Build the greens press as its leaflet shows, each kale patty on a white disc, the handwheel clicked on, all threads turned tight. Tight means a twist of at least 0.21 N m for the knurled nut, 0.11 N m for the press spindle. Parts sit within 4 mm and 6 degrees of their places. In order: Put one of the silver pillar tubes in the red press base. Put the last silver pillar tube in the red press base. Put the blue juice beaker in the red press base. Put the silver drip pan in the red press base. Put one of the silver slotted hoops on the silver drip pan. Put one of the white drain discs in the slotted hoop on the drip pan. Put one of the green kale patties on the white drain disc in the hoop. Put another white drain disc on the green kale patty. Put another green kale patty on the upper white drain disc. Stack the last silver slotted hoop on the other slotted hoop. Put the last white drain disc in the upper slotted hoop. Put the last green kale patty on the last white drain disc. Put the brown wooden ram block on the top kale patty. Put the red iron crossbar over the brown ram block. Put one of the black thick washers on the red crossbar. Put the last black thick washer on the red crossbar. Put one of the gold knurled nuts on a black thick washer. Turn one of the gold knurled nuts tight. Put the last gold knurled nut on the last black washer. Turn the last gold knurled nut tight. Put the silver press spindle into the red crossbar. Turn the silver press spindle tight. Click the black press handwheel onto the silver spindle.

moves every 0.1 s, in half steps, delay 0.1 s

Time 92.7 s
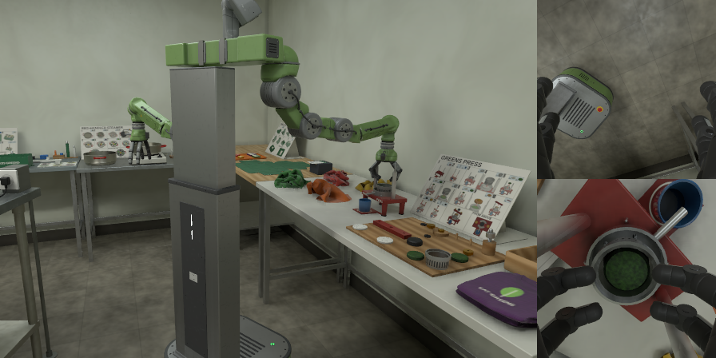C512 R638591688500600500411500545045t518468631i518529631m482529631r482470631e573531646 L347577726500600500508500600126t518574647i518426647m482426647r482574647e409540689

R497400490500502500500
R496396484498504500500
R490412465498510502500t500500501
R485438443500516502500
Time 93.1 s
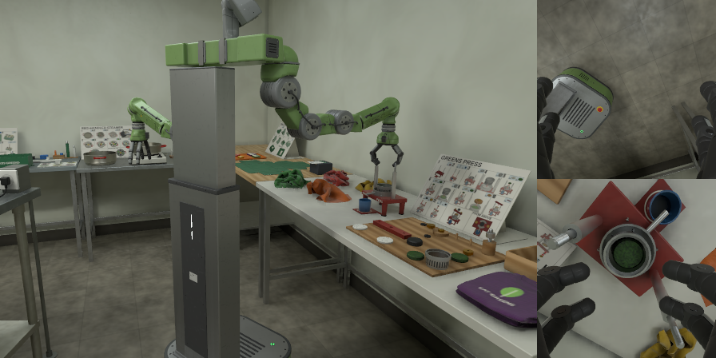C512 R637571686501600500412501547061t518462639i518538638m482538639r482462639e573523645 L347577726500600500508500600126t518574647i518426647m482426647r482574647e409540689

R475474412500524502500
R471500391498532500500t500499500
R467530379498536502500t500499500
R467548377498538502500
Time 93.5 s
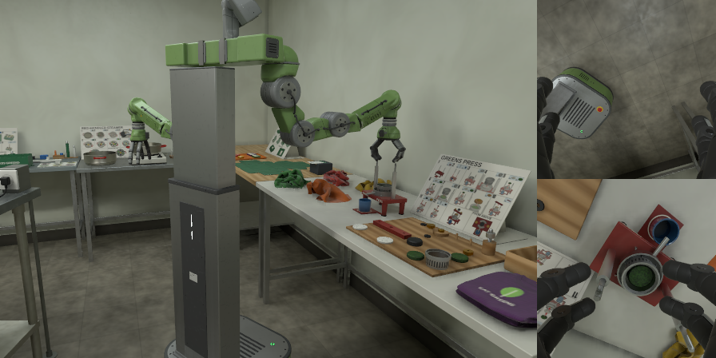C512 R632566668501600500422501562060t518462639i518538639m482538639r482462639e567525636 L347577726500600500508500600126t518574647i518426647m482426647r482574647e409540689

R465562377498538502500
R467568381498540502500
R468570383498540502500
R465570381498542502500e447550446
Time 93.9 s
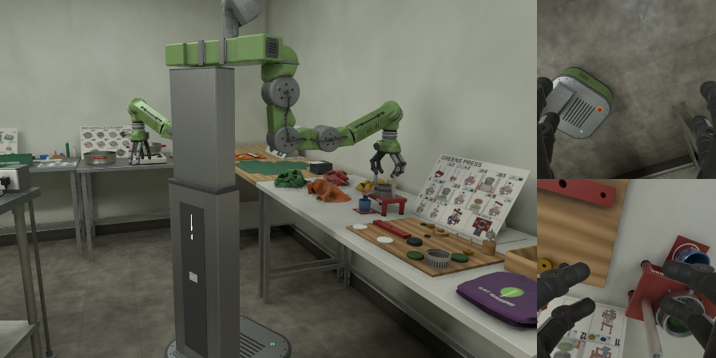C512 R626578644501600500441500581061t518462639i518538639m482538639r482462639e557537622 L347577726500600500508500600126t518574647i518426647m482426647r482574647e409540689

R465568381498544502500
R467568381500544500500
R468568383500546500500
R468566385498546500500
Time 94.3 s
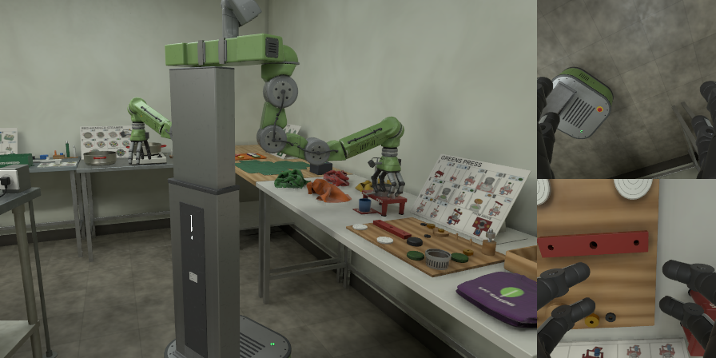C512 R620592620501600501469500595061t518462639i518538639m482538639r482462639e547548612 L347577726500600500508500600126t518574647i518426647m482426647r482574647e409540689

R468566385498548502500
R468566387498548502500
R469562393498546500500
R472556405498540500500
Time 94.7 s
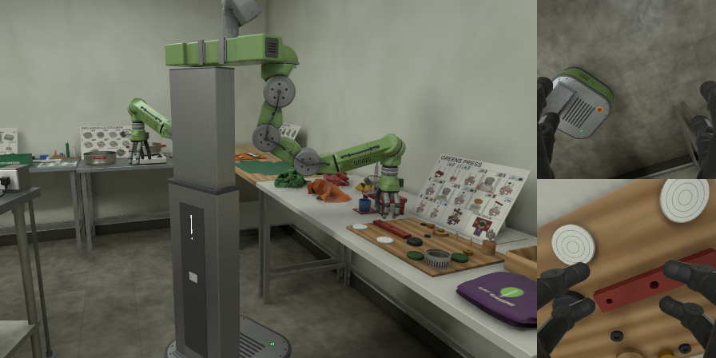C512 R613606597500600500503500600061t518462639i518538639m482538639r482462639e539557605 L347577726500600500508500600126t518574647i518426647m482426647r482574647e409540689

R479552426498532500500
R488550447498522500500
R492540471498512498500
R496528486500506500500
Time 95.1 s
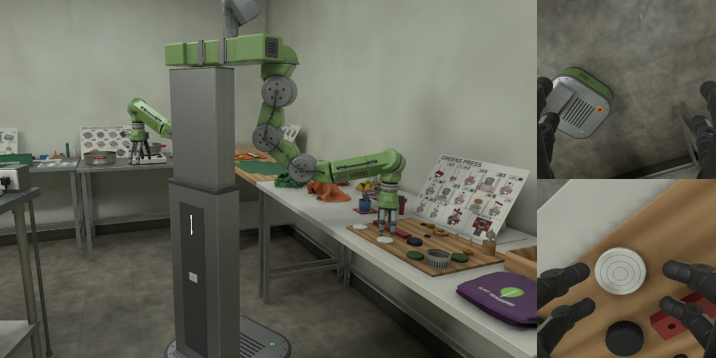C512 R609617583500600500523500597061t518462639i518538639m482538639r482462639e536562601 L347577726500600500508500600126t518574647i518426647m482426647r482574647e409540689

R498514496
hold
hold
hold
hold
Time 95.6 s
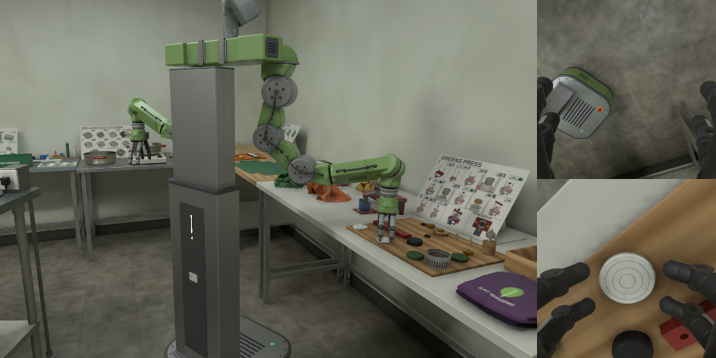C512 R609619582500600500525500597061t518462639i518538639m482538639r482462639e535563601 L347577726500600500508500600126t518574647i518426647m482426647r482574647e409540689

hold
R502500500
hold
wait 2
R500516500t500504495i500495493m500495493r500505493
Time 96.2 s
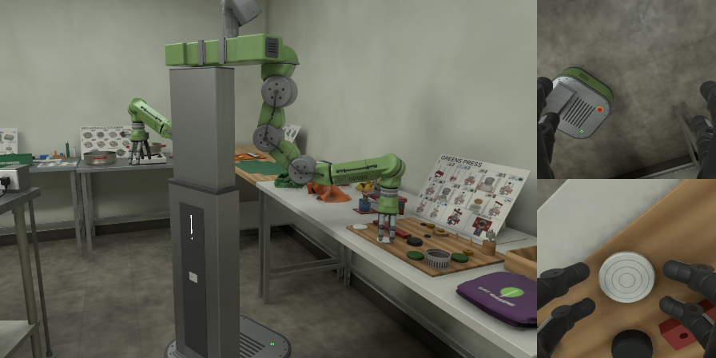C512 R609619582500600500525500597061t518462639i518538639m482538639r482462639e535563601 L347577726500600500508500600126t518574647i518426647m482426647r482574647e409540689

R500530502t500505493
R500528502i500495493m500495493r500504493
R500514500498500498500t500502497i500495497m500495497r500504497
R500504498i500495499m500495499r500505499
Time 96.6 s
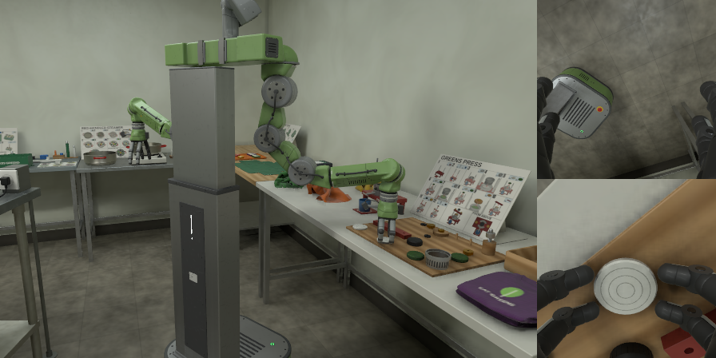C512 R609624582499600500525500597050t518467632i518533632m482533632r482467632e535565601 L347577726500600500508500600126t518574647i518426647m482426647r482574647e409540689

Rt500501499
Rt500502499i500495500m500494500r500505500
R500500500t500503499i500495499m500495499r500505499
Rt500504499i500499499m500499499r500501499
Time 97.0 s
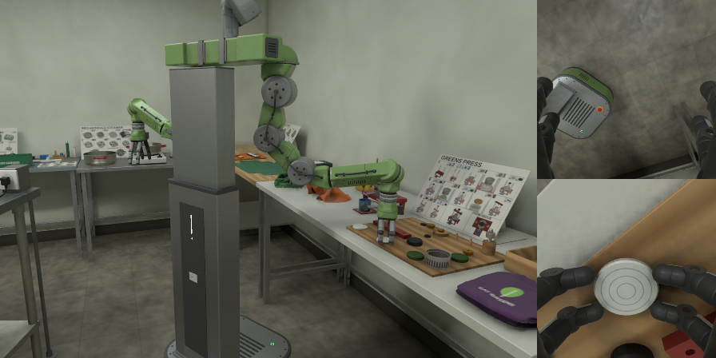C512 R609624582500600499525501597044t518468631i518528631m482528631r482471631e535565601 L347577726500600500508500600126t518574647i518426647m482426647r482574647e409540689

Rt500504500m500500499
Ri500497499m500497499r500503499
Rt500504499i500493498m500493498r500506498
R500498500t500504498i500492497m500491497r500506498
R500490500
R502476504502498500500t500505498m500492497
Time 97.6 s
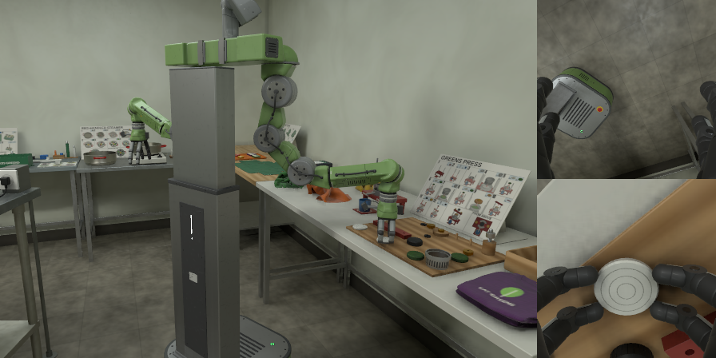C512 R609624582500600499525501597042t518470631i518528631m482528631r482471631e535565601 L347577726500600500508500600126t518574647i518426647m482426647r482574647e409540689

R506458519502492500500i500493498
R511444537500484500500
R518436566500472500500
R525436590500460502500
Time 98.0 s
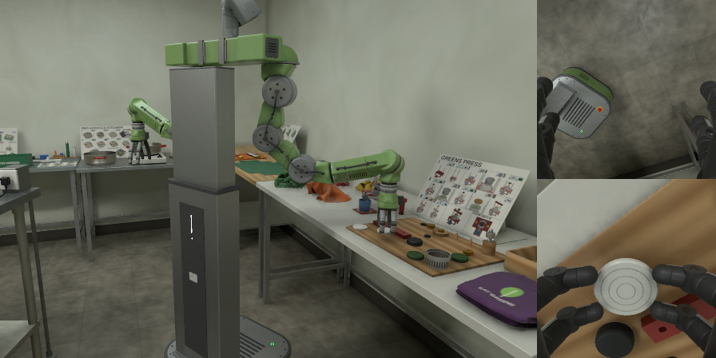C512 R611615587501600500517500599042t518470631i518528631m482528631r482471631e535563602 L347577726500600500508500600126t518574647i518426647m482426647r482574647e409540689

R529436605500454502500
R532432611500452500500e531458526 Le500502500
R532432613502452500500
R532432611502454500500
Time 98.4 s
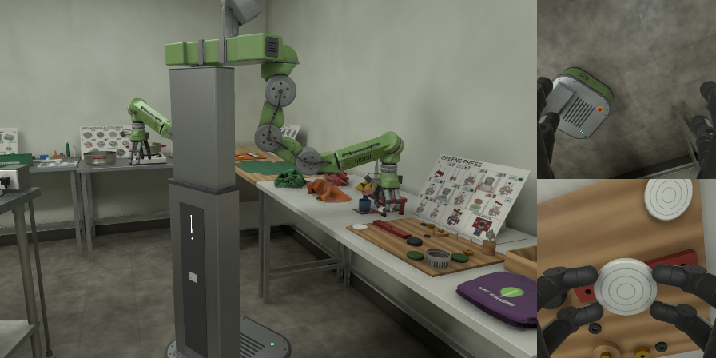C512 R617601609500600499484501599042t518470631i518528631m482528631r482471631e540556607 L347577726500600500508500600126t518574647i518426647m482426647r482574647e409540689

R531434609502456500500
R534430611502456500500
R532430611502458500500
R532430611500458500500
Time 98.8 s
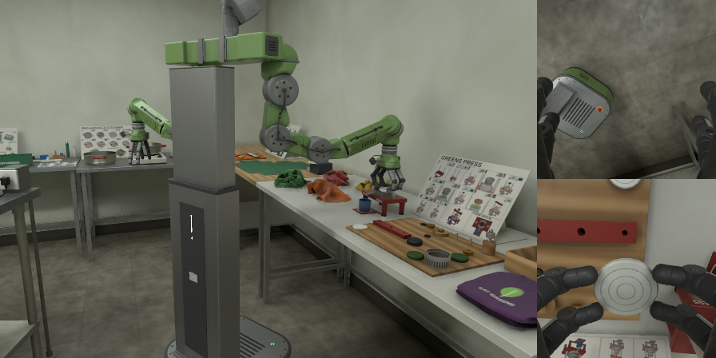C512 R623587633500600499454501589042t518470631i518528631m482528631r482471631e549547614 L347577726500600500508500600126t518574647i518426647m482426647r482574647e409540689

R532432611500460500500
R530432611502462500500
R530432611502462500500
R532438611502464500500
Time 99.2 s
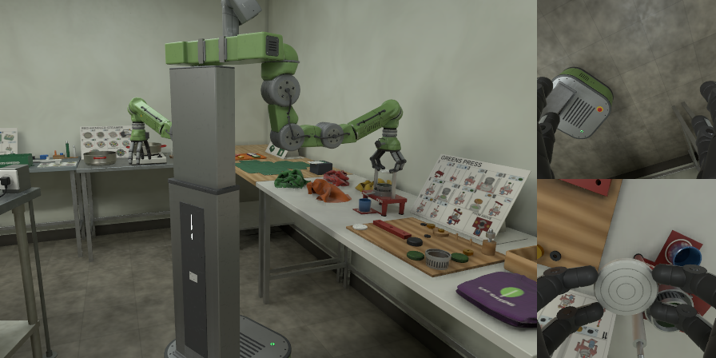C512 R629574656500600499431501572042t518470631i518528631m482528631r482471631e560534626 L347577726500600500508500600126t518574647i518426647m482426647r482574647e409540689

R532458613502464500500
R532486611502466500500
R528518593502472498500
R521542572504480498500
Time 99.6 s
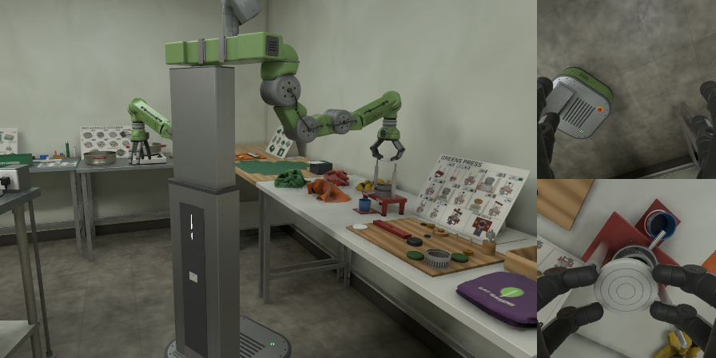C512 R635567680499600499415500552042t518470631i518528631m482528631r482471631e571522640 L347577726500600500508500600126t518574647i518426647m482426647r482574647e409540689

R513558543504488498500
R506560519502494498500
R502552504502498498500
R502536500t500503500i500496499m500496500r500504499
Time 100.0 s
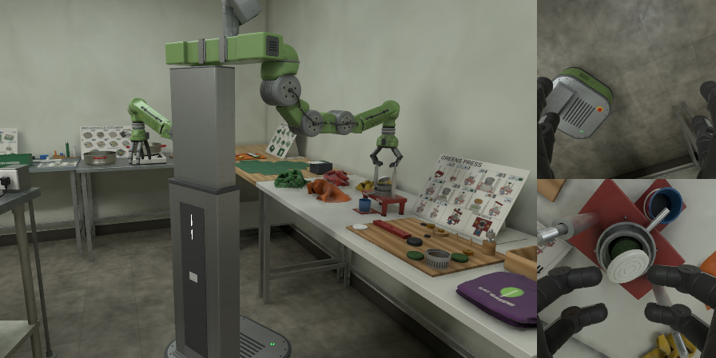C512 R638578689500600499411500545033t518474629i518523629m482522629r482476629e574524647 L347577726500600500508500600126t518574647i518426647m482426647r482574647e409540689

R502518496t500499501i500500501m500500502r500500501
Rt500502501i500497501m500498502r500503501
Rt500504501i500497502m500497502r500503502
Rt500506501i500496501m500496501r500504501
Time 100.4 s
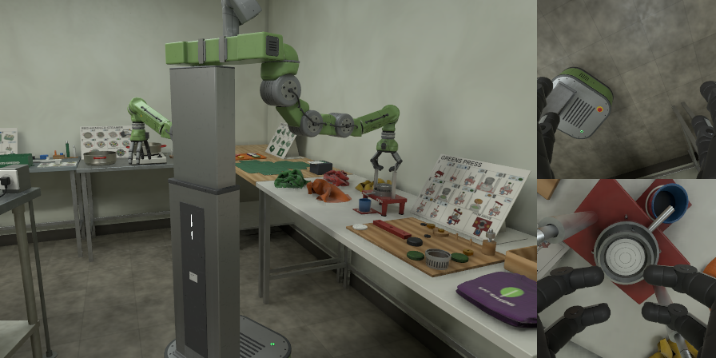C512 R638581689500600500411500545029t518476630i518521630m482520630r482478630e574526646 L347577726500600500508500600126t518574647i518426647m482426647r482574647e409540689

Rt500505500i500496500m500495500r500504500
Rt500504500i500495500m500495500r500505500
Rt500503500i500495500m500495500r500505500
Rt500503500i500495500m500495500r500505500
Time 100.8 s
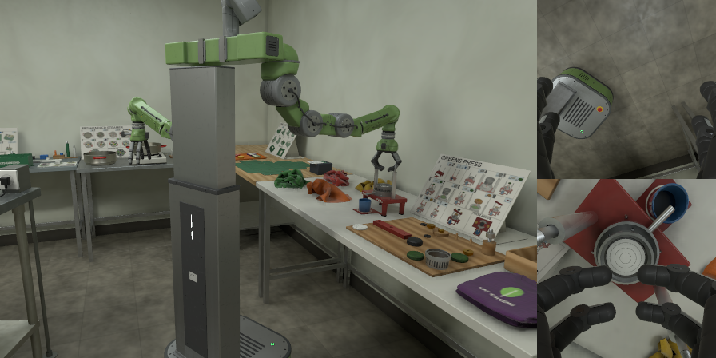C512 R638581689500600500411500545018t518482631i518516630m482515631r482483630e574527646 L347577726500600500508500600126t518574647i518426647m482426647r482574647e409540689

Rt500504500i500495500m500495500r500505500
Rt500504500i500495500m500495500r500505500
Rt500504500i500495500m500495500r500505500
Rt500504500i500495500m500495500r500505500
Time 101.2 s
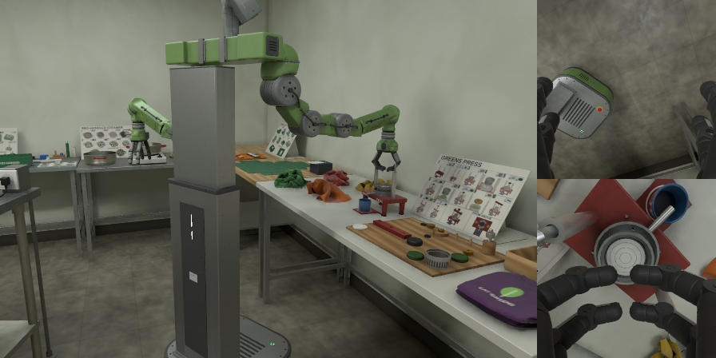C512 R638581689500600500411500545008t518486631i518510631m482509631r482489631e574527646 L347577726500600500508500600126t518574647i518426647m482426647r482574647e409540689

Rt500504500i500495500m500495500r500505500
R498498498t500500499i500504500m500505500r500497500
R498488498t500493500i500511500m500512500r500490500
R498474498t500487500i500517500m500517499r500485499
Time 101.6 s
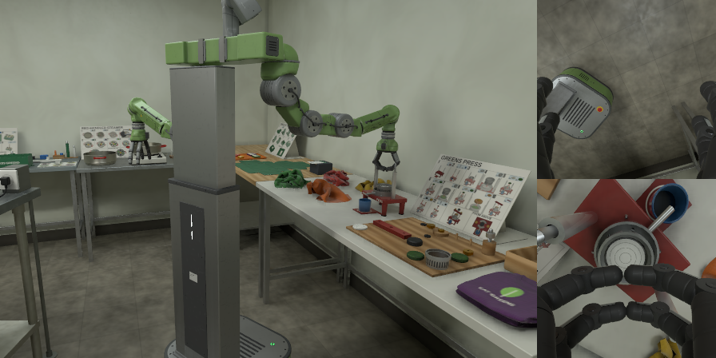C512 R638581689500600500411500545003t518489630i518508631m482508631r482491631e574527646 L347577726500600500508500600126t518574647i518426647m482426647r482574647e409540689

R496454498500510500500t500483501i500519500m500519500r500482500
R490438499500522500500t500483503i500520503m500519503r500481503
R480436502500538500500t500484508i500517508m500517508r500483508
R470446506500554500500
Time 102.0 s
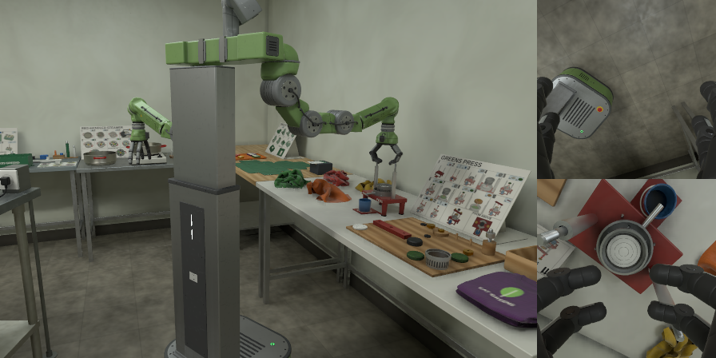C512 R637571689501600500416500554043t518470633i518529632m482529632r482471632e573523647 L347577726500600500508500600126t518574647i518426647m482426647r482574647e409540689

R465462506500568502500i500506505r500494505
R461474507500576502500
R463486507500572502500e482506502
R468490506500562500500
